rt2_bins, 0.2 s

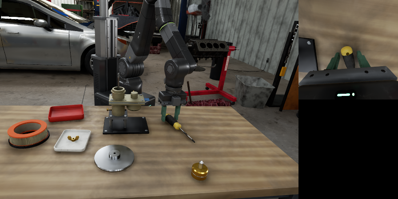R 448 -148 21, -1 0 -100, 52 85 0, 52. Base. Camera 862 -846 439, -56 73 -39, 77 63 7

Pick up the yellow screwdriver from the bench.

0 128 128 123 128 128 128 135 128 128 128
